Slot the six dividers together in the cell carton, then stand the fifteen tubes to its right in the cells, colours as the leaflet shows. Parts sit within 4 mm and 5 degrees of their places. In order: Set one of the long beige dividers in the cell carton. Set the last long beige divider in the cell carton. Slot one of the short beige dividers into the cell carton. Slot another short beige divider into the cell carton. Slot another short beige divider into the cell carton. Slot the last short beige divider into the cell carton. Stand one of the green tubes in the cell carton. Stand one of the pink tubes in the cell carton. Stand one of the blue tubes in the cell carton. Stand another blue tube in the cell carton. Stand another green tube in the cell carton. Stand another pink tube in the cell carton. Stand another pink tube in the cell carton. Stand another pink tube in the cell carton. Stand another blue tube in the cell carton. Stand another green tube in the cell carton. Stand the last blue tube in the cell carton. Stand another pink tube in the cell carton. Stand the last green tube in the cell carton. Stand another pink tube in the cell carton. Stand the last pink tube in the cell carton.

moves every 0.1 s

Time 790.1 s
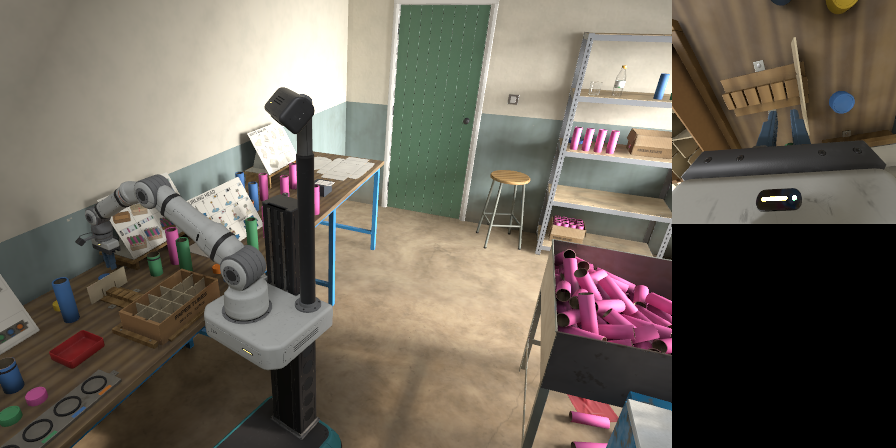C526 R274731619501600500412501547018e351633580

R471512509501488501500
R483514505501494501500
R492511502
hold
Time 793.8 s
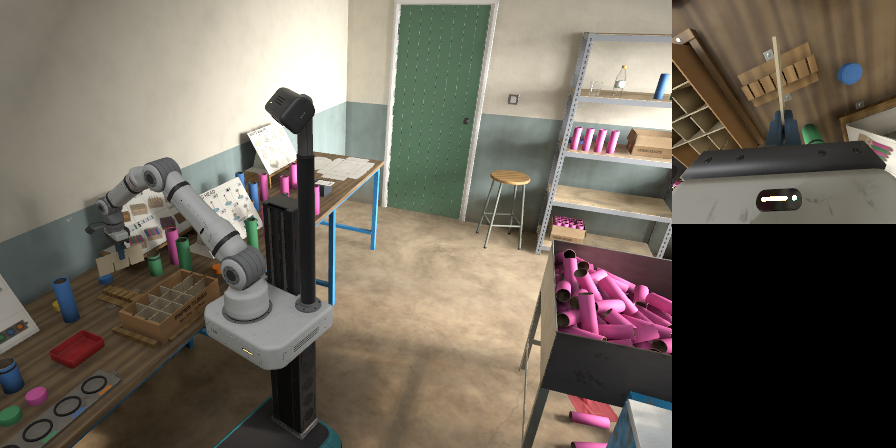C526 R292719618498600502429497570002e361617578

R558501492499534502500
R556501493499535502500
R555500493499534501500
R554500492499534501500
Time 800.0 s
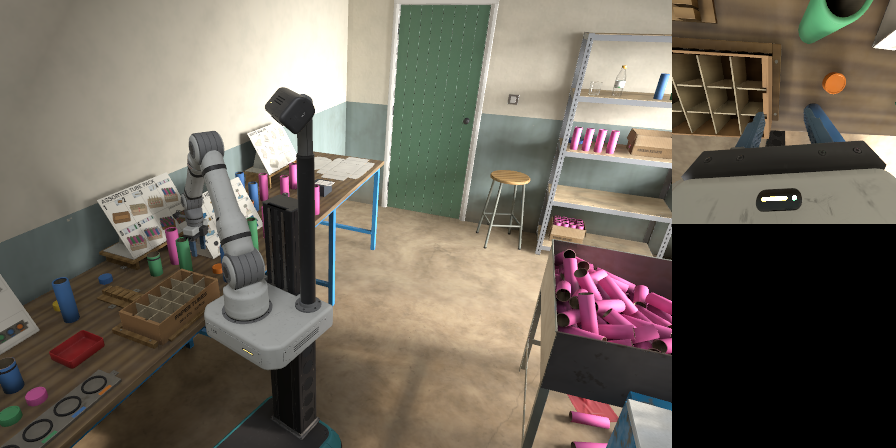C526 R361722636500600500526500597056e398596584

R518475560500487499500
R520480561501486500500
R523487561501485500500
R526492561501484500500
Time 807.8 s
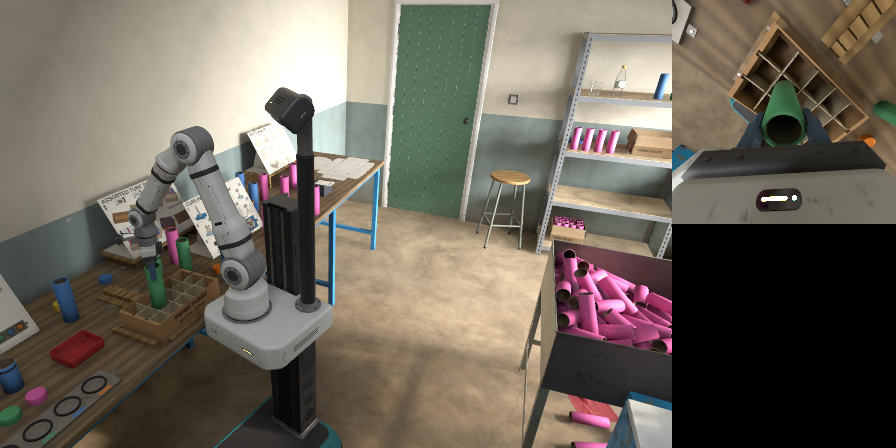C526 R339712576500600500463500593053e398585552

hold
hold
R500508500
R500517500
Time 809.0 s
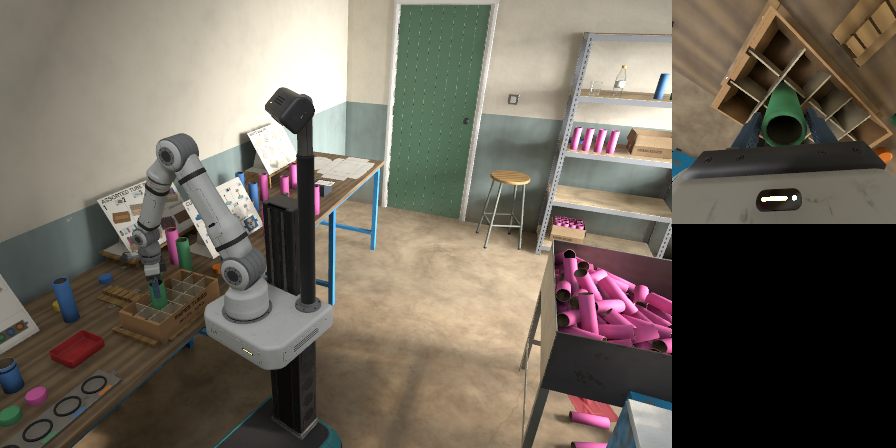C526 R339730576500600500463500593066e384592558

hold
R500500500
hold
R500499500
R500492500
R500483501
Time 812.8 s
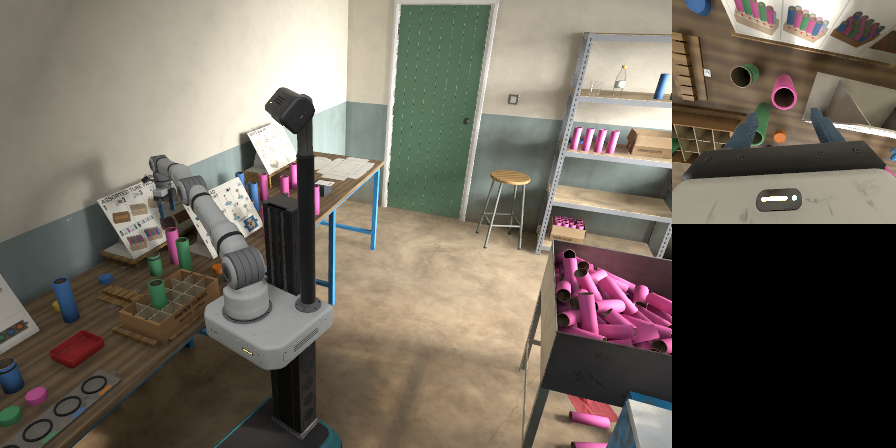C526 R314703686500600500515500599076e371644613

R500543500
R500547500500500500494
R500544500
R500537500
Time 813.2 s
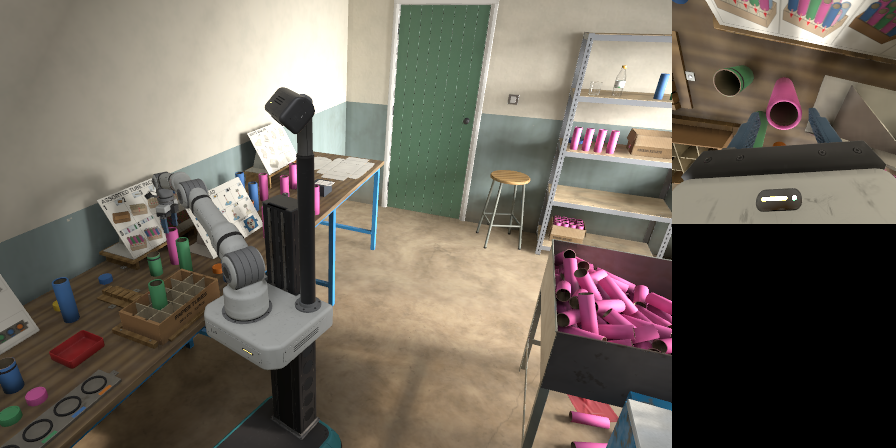C526 R314720686501600500515500599070e371648614

R500529500
R500521500500500501481
R500512500
R500505500
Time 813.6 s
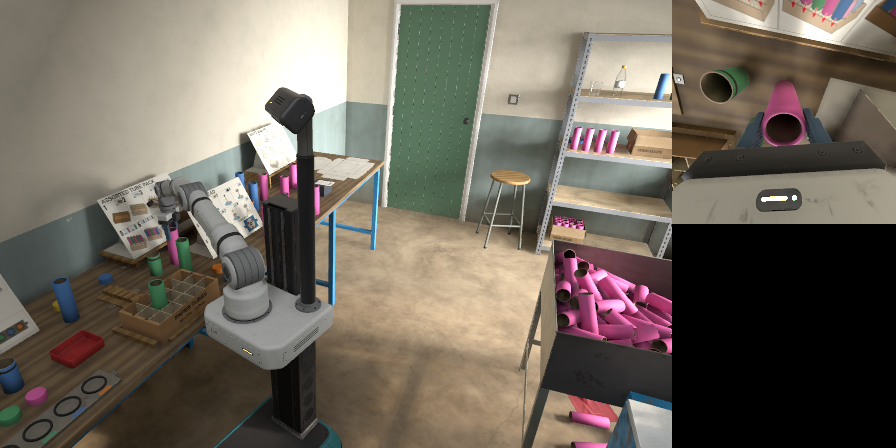C526 R314730686500600500515500599054e370651615

hold
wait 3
R500496500
R500489500
R500474500
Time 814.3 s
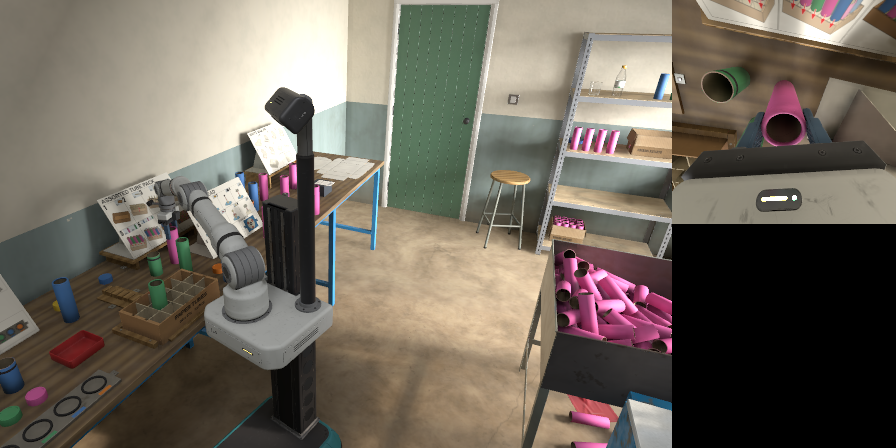C526 R314728686500600500515500599053e370650615

R500458499
R500445500
R500438500
R500442500
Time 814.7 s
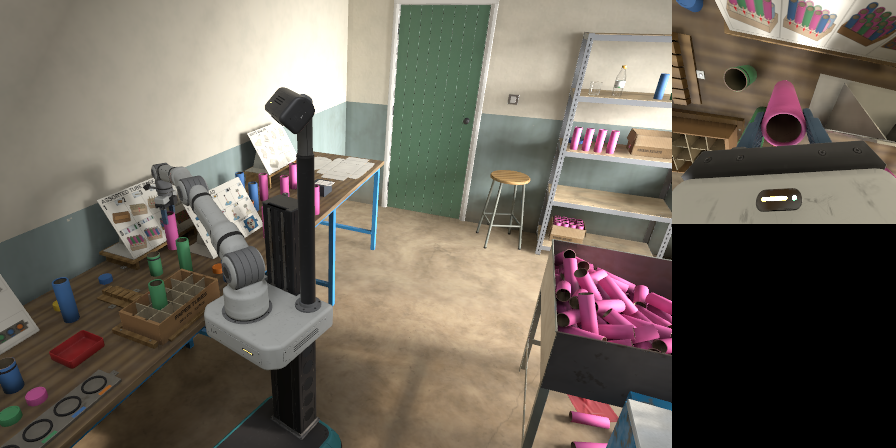C526 R314706686500600500515500599053e372644613

R500454499
R499463500
R499466499
R501468493500499500500
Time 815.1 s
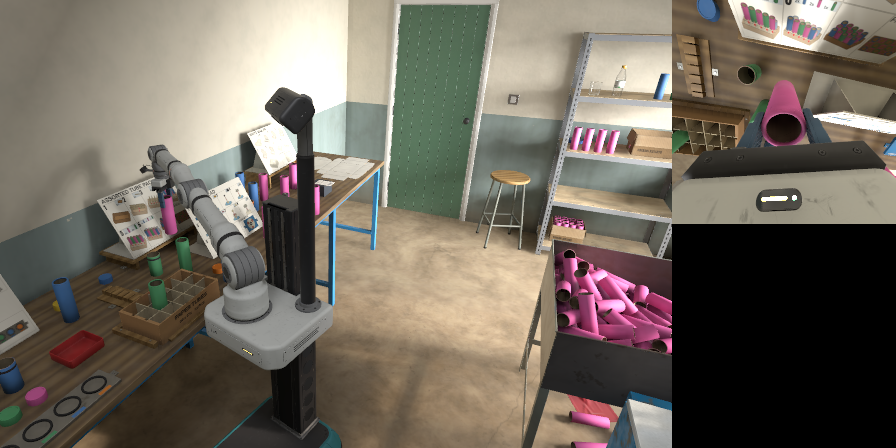C526 R314688686500600500515500599053e370649615

R502470486
R503478479500498500500
R503491475500498499500
R504497473500498499500
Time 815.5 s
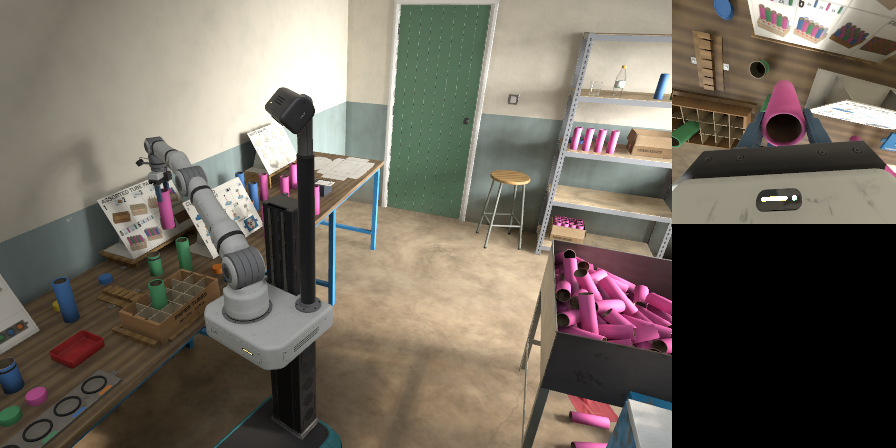C526 R315680678500600500512500599053e374631607

R505497468500497500500
R506497455500495500500
R508498442500494500500
R509498434500492500500
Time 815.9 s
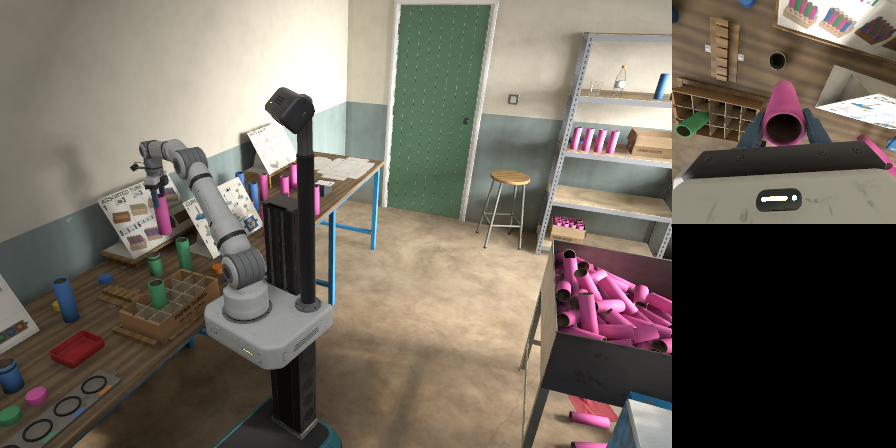C526 R317679663500600501507499600053e381609592

R510498432499491500500
R510499433499491500500
R509499433499491500500
R509498433499490499500
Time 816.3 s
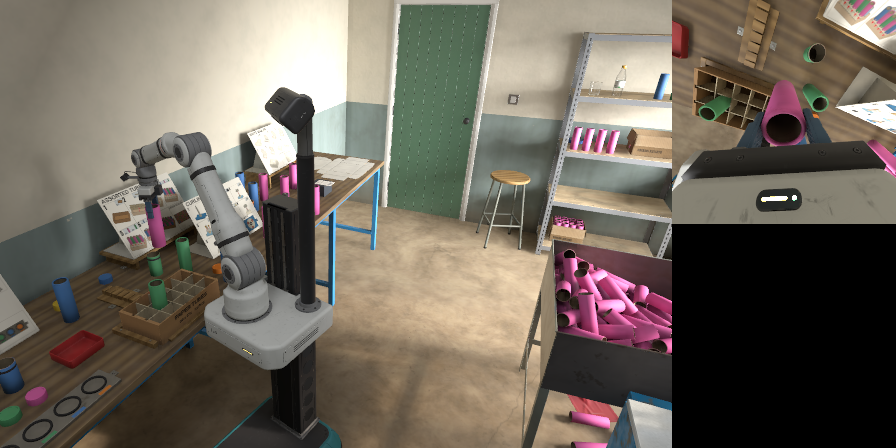C526 R322679631499600501492499600053e390594573

R509498433499490499500
R509499433500490500500
R509499433499490500500
R509499433499491499500
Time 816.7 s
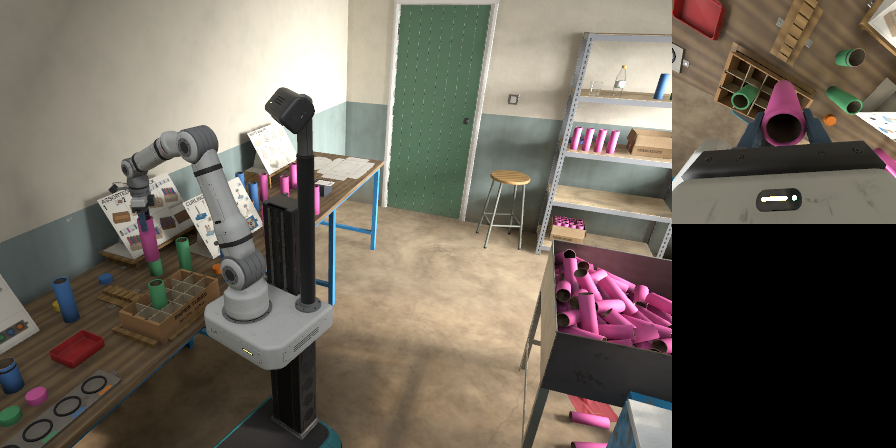C526 R326678606499600501479499598053e401585557

R509499434499492499500
R509499433499492500500
R509500436499493500500
R507505446499495500500
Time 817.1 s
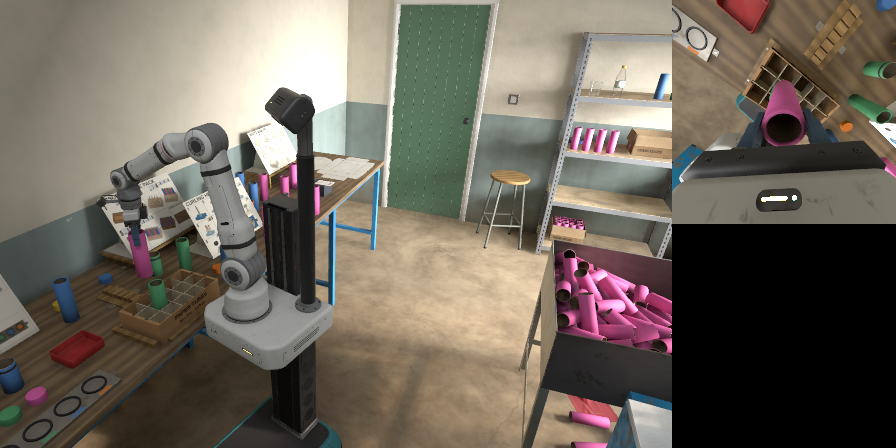C526 R331678574499600501466499594053e411581546

R504509459499497499500
R502511475499498499500
R501511488
R500506496
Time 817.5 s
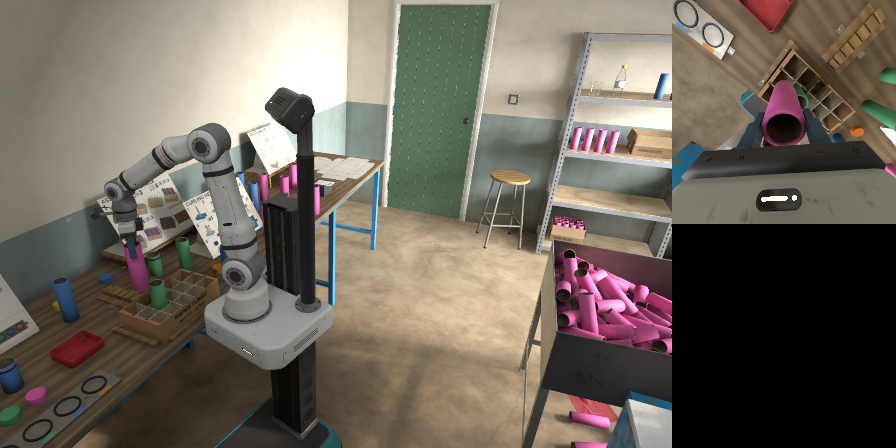C526 R333682562500600501463499593053e413581543

R500502499
hold
hold
R501507500
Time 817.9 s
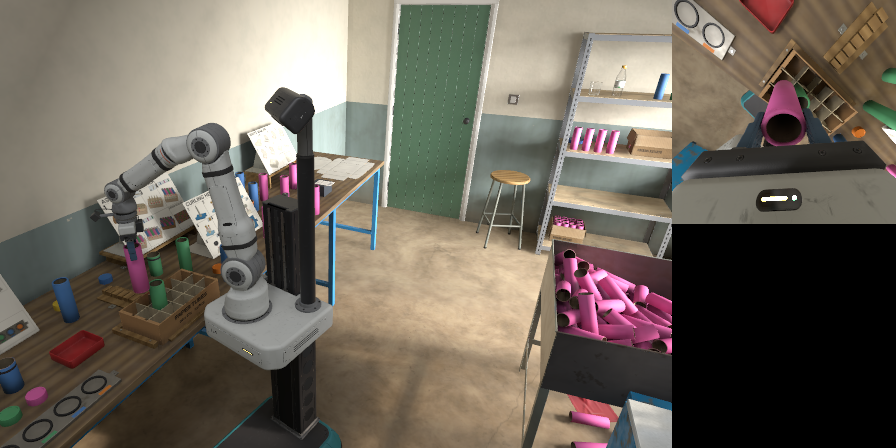C526 R333683562500600500463500593053e412581543

R502518500500500501500
R501533500
R501544500
R500543500
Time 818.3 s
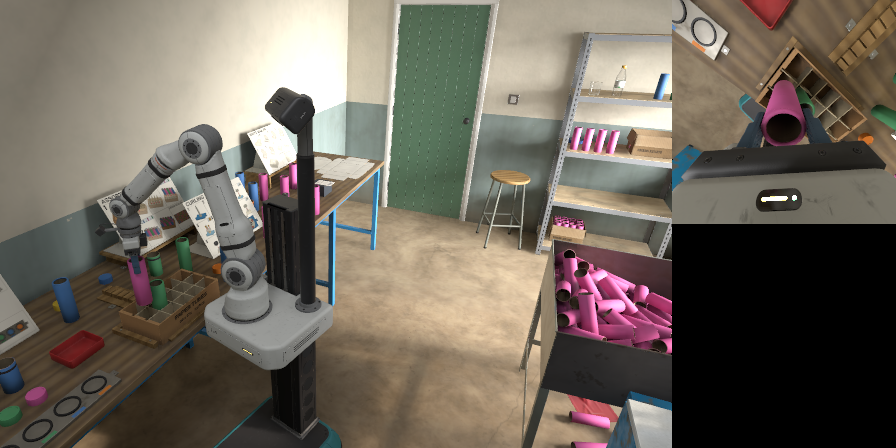C526 R334699562499600500463500593053e406582545

R500535500
R501525500
R501517500
R500513500
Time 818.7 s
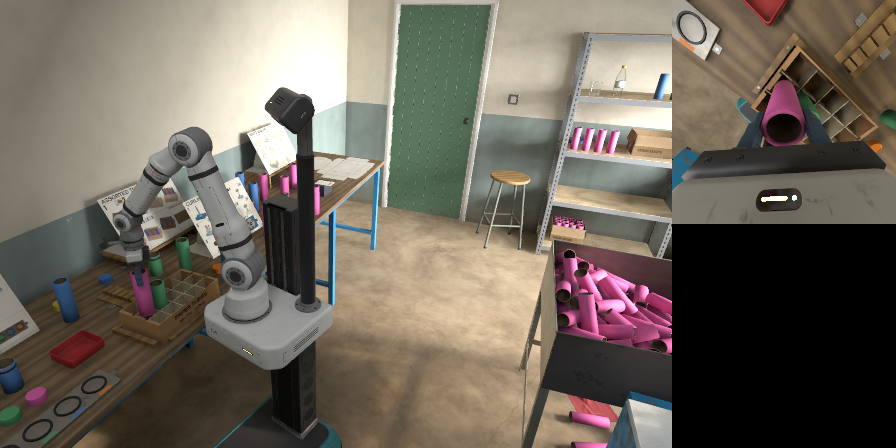C526 R334708562499600500463500593053e398585547

R500510500
R500506500
hold
hold
hold
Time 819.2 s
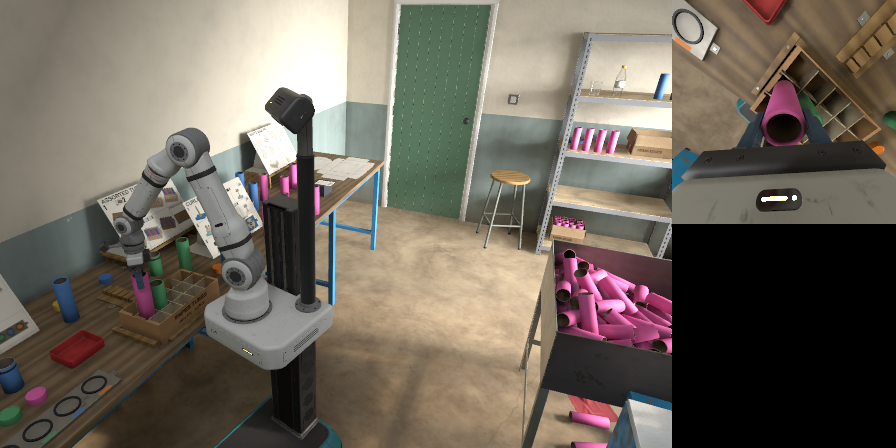C526 R334711562499600500463500593053e396585547

R500507500
R500517500
R500529500
R500536500
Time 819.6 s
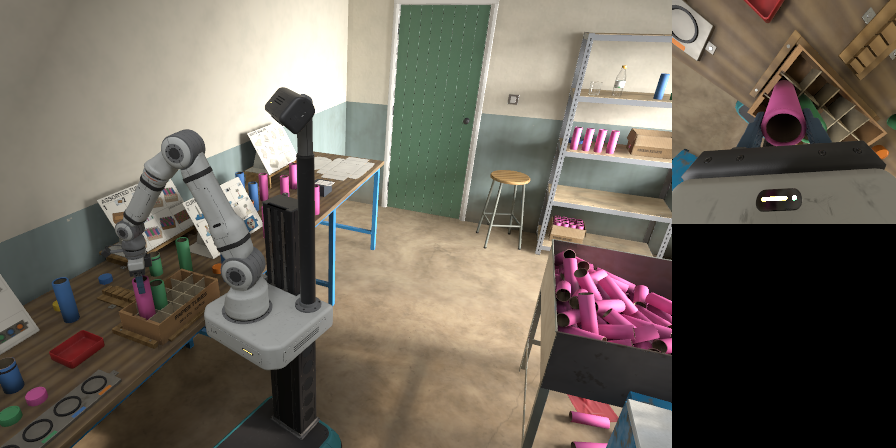C526 R334718562499600500463500593053e391587548

R500532500
R500522500
R500512500
R500506500500500500513
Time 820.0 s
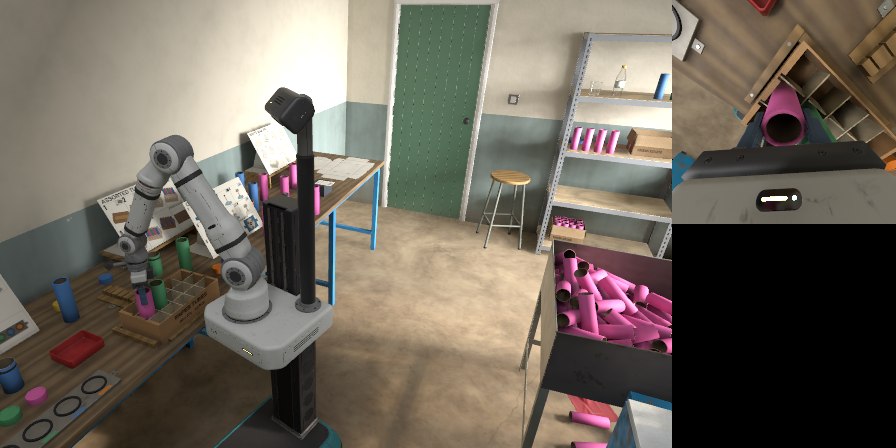C526 R334729562499600500463500593053e382592550

hold
hold
hold
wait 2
R501499500
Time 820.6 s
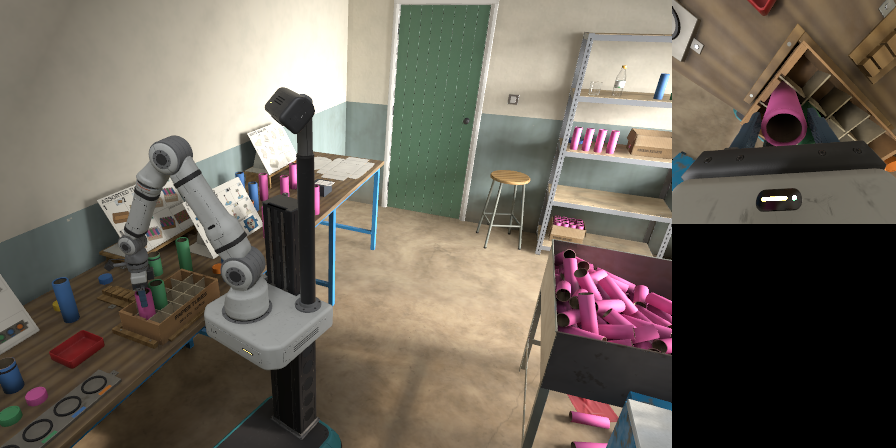C526 R333729562499600500463500593066e382592551

R501493500
R500485500
R498471500
R496463501
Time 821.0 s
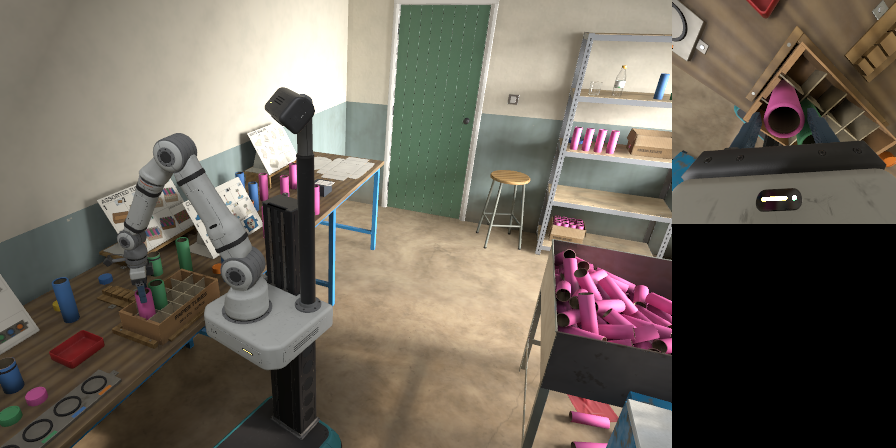C526 R333723562499600500463500593066e387589549

R488466503
R478475505500500500510
R461486508
R448494511
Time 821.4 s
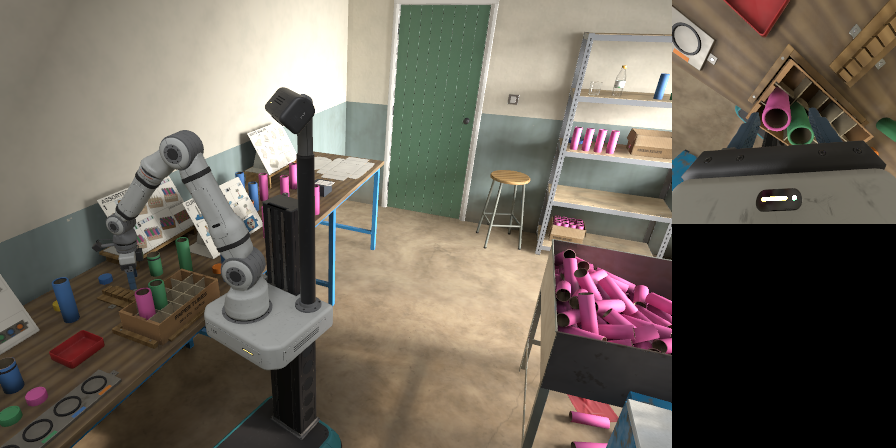C526 R324711564499600500463499593075e389588549

R439498512
R436499513
R436498513
R436498513
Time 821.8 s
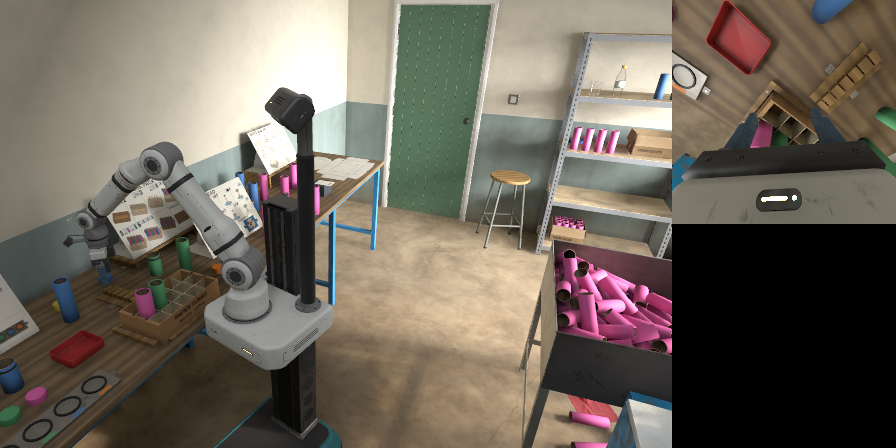C526 R297710569500600500463500593076e372599552

R435499513
R435499513
R436499513
R439499513
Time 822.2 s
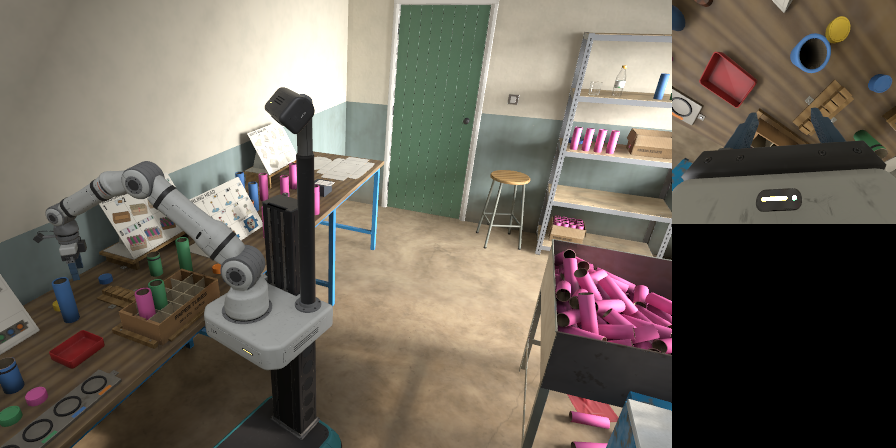C526 R269709574500600500463500593076e353616556

R447503511500500500500
R459508509
R475511505
R487511503
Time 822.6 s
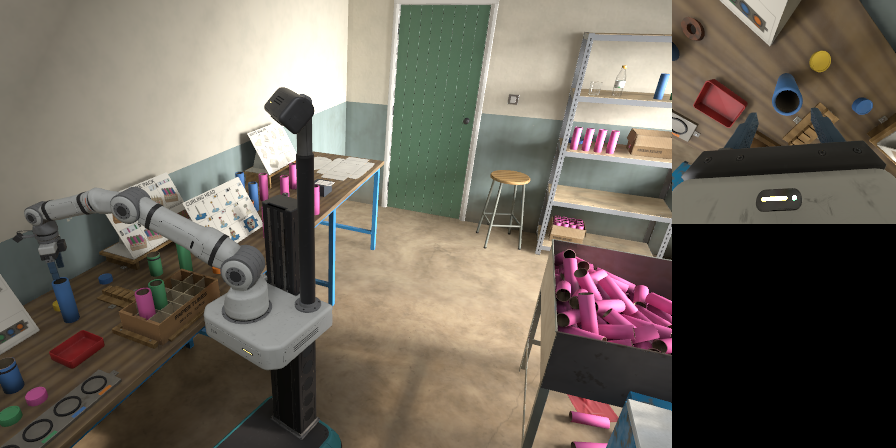C526 R251712578501600500463500593076e341637559

R495507501
hold
hold
hold
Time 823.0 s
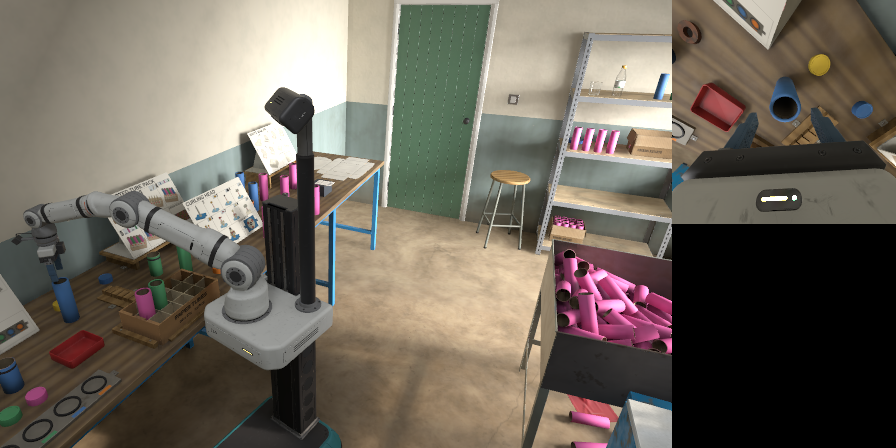C526 R250714578500600500463500593076e340639559

hold
R500508501
R500517501501500500494
R500528501
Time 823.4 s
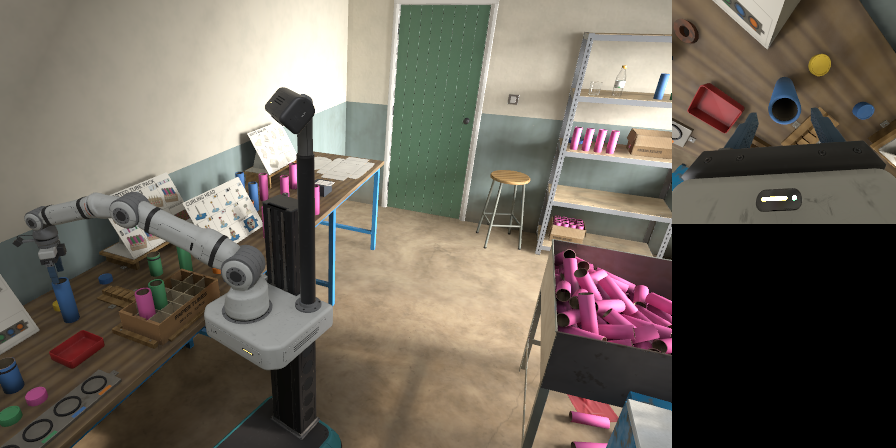C526 R250716578500600500463500593076e339640559

R500533501
R501530501
R500521500500500500481
R500511500
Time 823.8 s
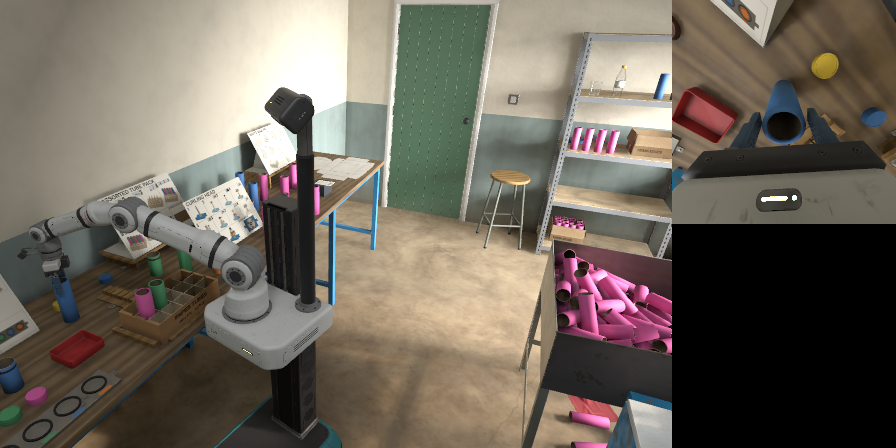C526 R250729579500600501463499593061e337645559

hold
hold
hold
hold
R500499500
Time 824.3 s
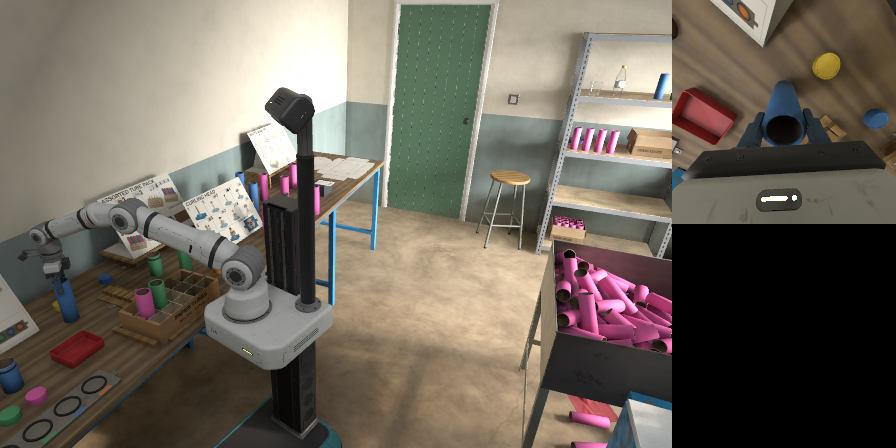C526 R250730579500600501463499593053e337646559

R500493500
R500484500
R500470500
R500457500
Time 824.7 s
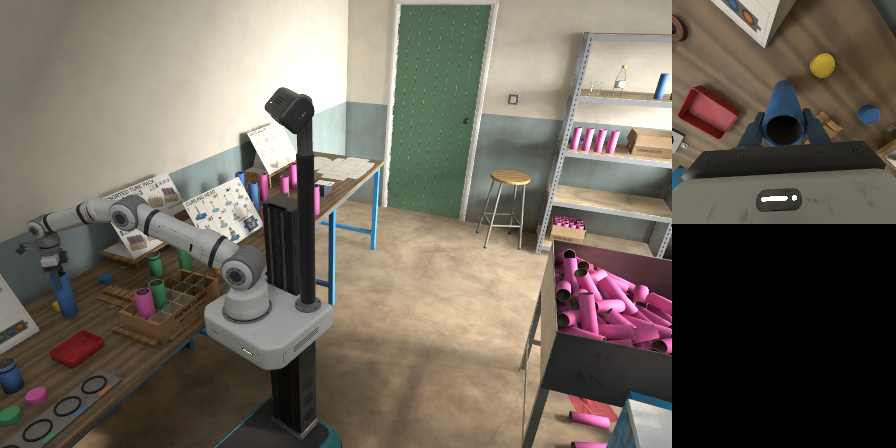C526 R250721579500600501463499593053e338643559

R500445500
R500439499
R502441499
R507449499
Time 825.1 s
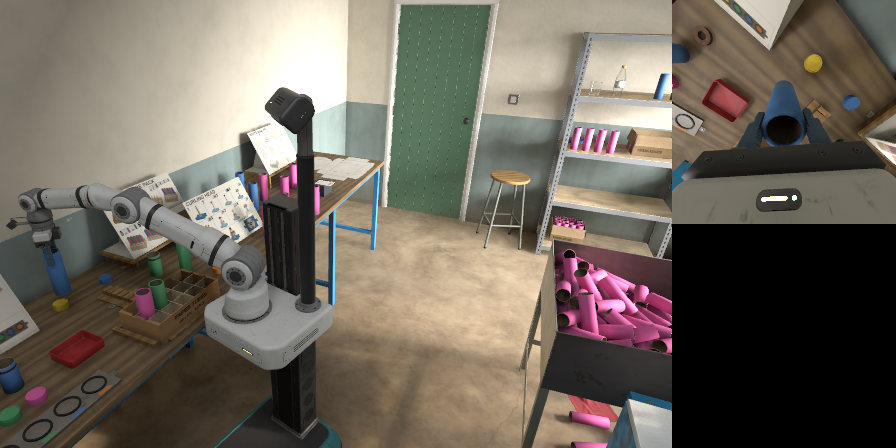C526 R251696578500600501463499593053e341636558

R518461498
R531471495
R546477492
R556480490
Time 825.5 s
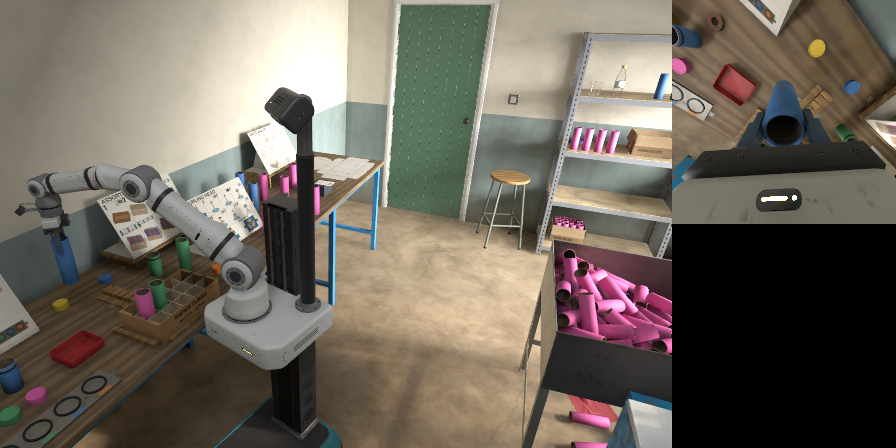C526 R266684576500600501463499593053e353617556

R561481490
R562481490
R562482489
R561482489
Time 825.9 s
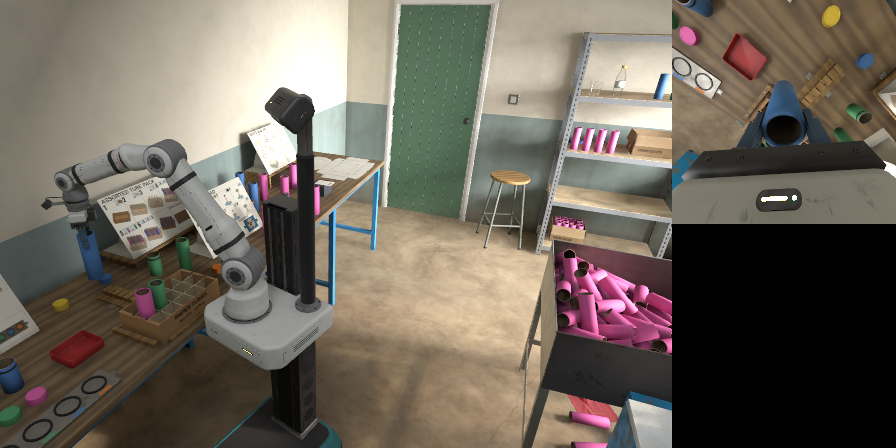C526 R293677572499600501463499593053e377595552

R559482490
R556485491
R546494493
R534504494
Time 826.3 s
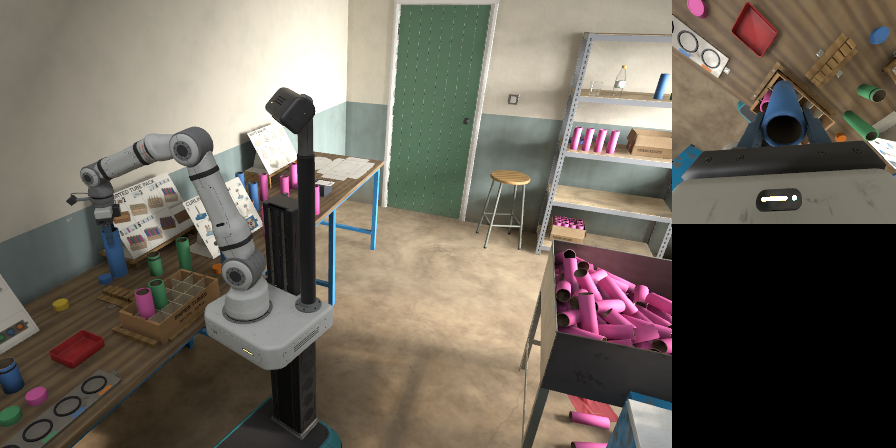C526 R315673568499600501463499593053e398585547

R520516497
R510525499
R504523500
R501516500
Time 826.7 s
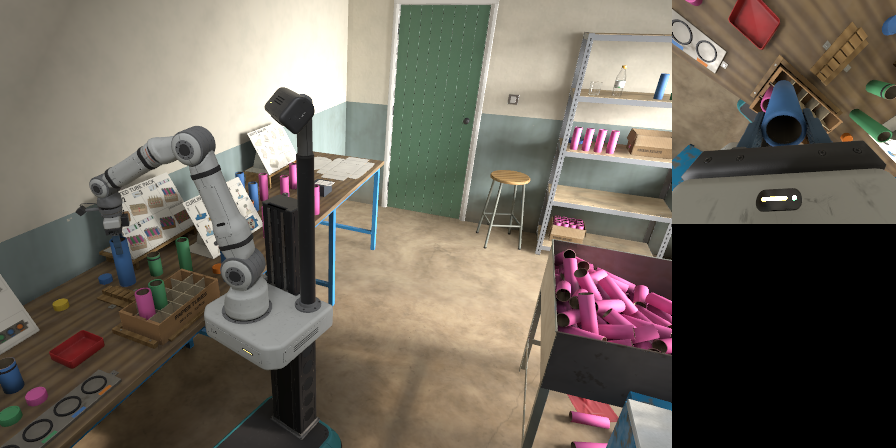C526 R319682568500600501463499593053e401584547

R500508499
hold
hold
hold
R500507501
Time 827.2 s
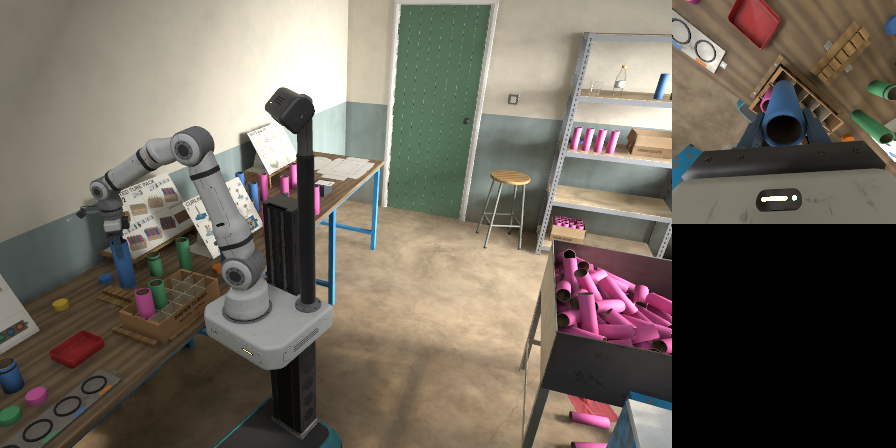C526 R319683568500600501463499593053e400584547

R500518501
R500534500
R500545499
R501543500
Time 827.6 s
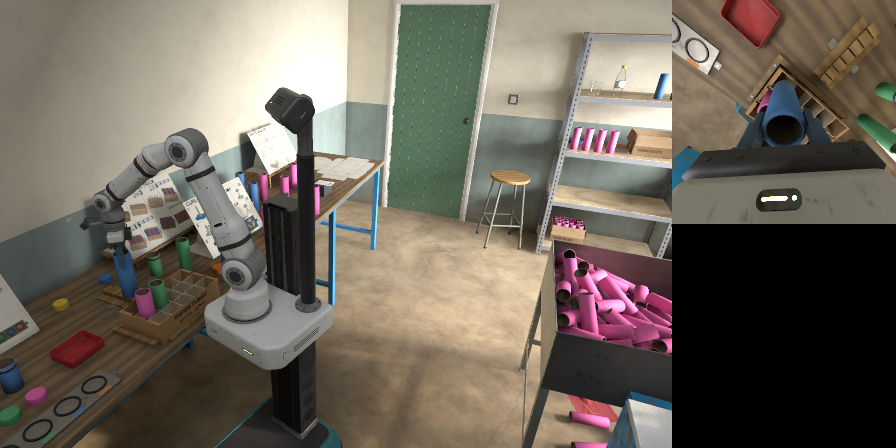C526 R319696568500600501463499593053e393586549

R501535500
R501525500
R500518500
R500513500
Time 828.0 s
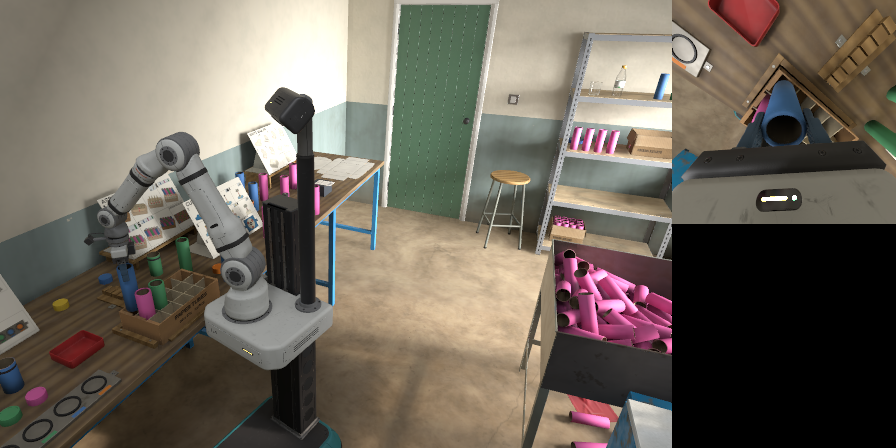C526 R319708568500600501463499593053e387589550

R500510500
R500506500
hold
hold
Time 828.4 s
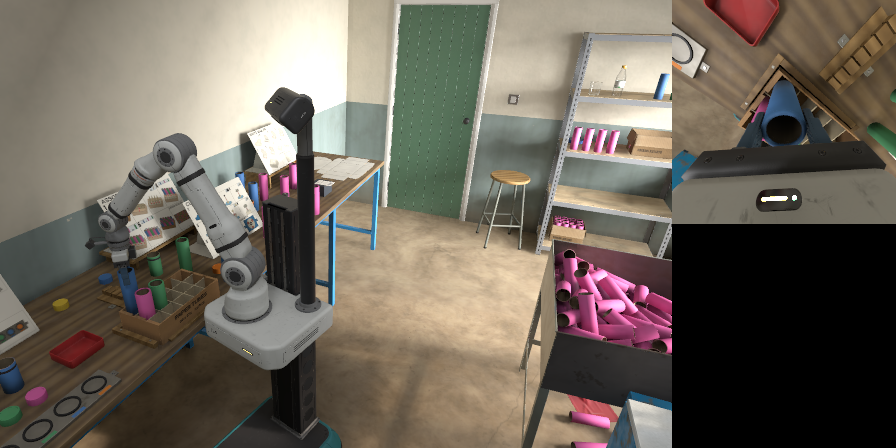C526 R319712568500600501463499593053e385590551

hold
R500507500
R500517500
R500529500
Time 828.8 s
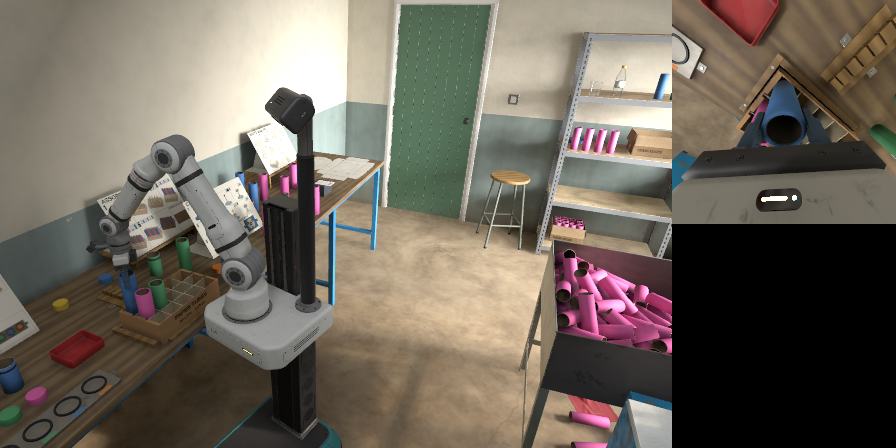C526 R319716568500600501463499593053e383591551

R500537500
R501532500
R500522500
R500512500
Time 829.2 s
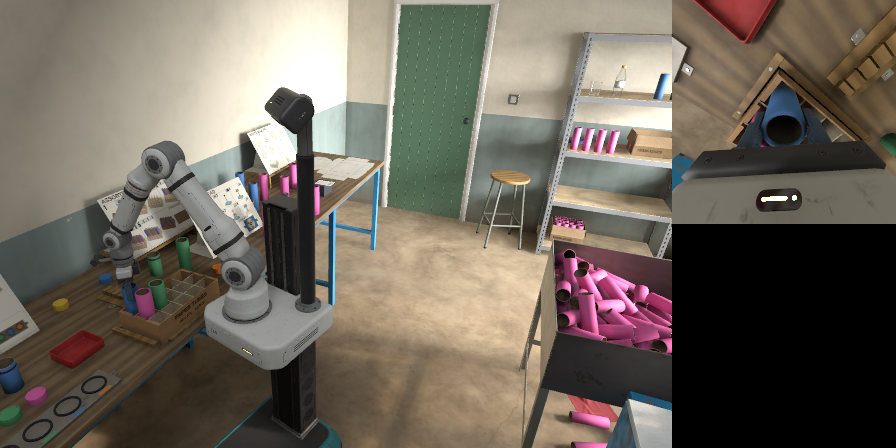C526 R319728568500600501463499593053e375597553

R500506500500500501513
hold
hold
hold
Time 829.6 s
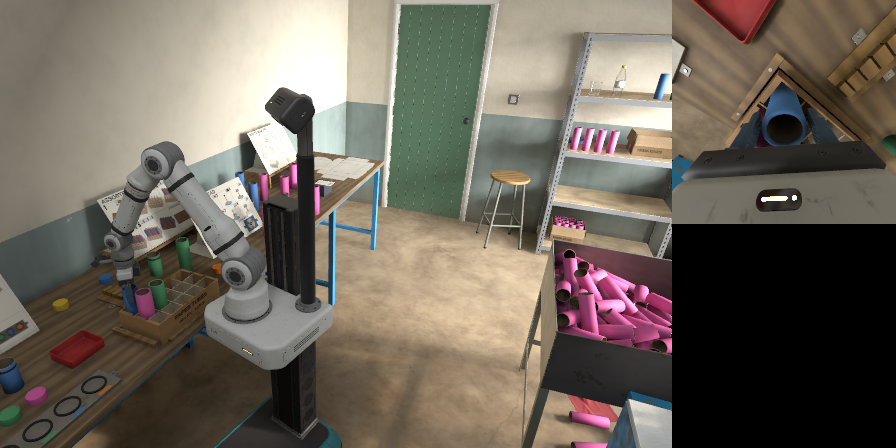C526 R319729568499600501463499593066e374597554

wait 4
R500499500
R500492500
R500483500
R501470501
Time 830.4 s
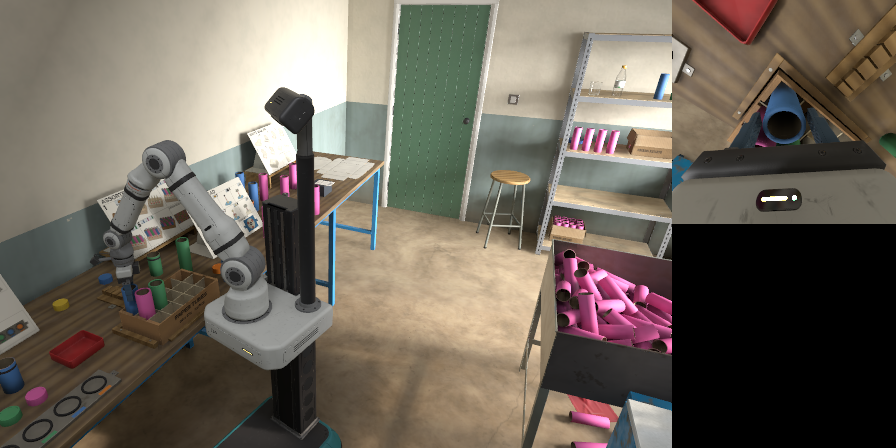C526 R319726568499600501463499593066e376596553

R503461503500500500510
R509465511
R517476520
R527487534
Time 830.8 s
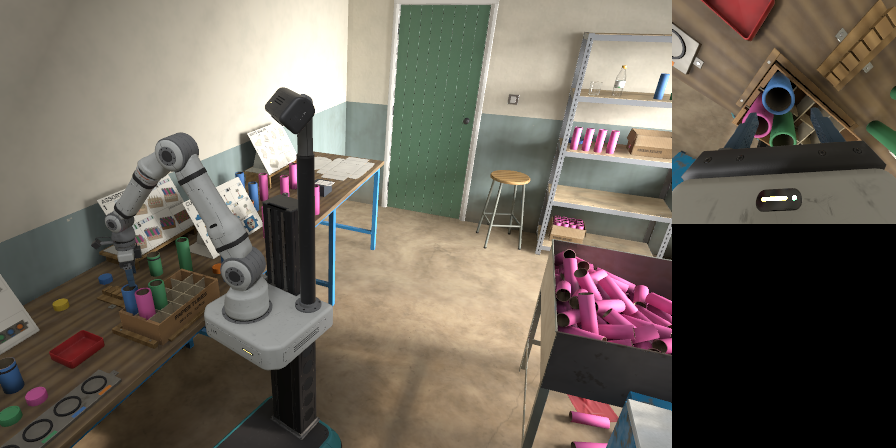C526 R322713571499600501463499593076e387590552

R536494544500500499500
R541497551
R543498553
R544498554
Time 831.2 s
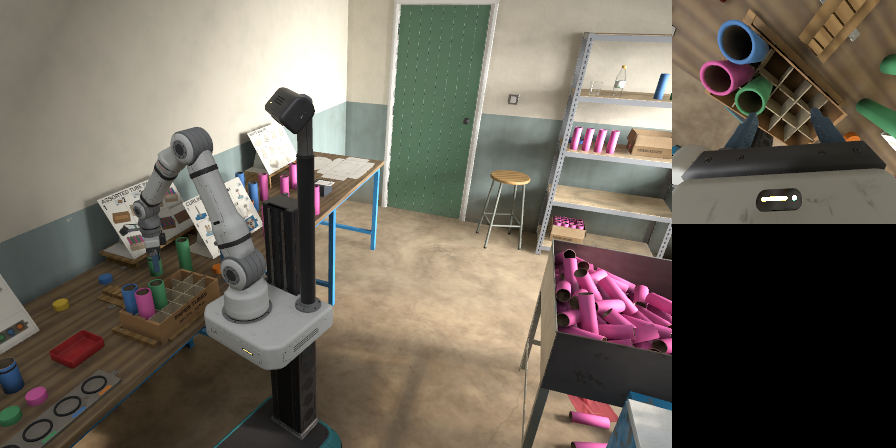C526 R339710593499600500463500593076e396587559

R545499553
R544499554
R544499554
R544498554
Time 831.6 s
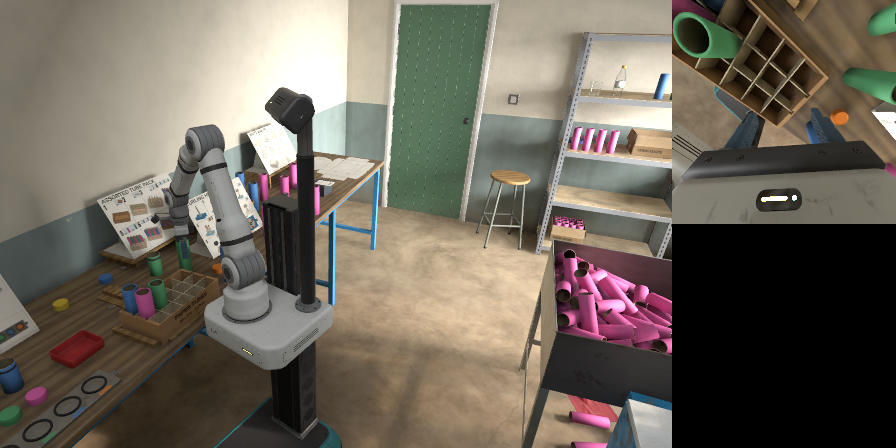C526 R355710613499600500463500593076e403587567

R545498554
R544499554
R543500552
R537503545
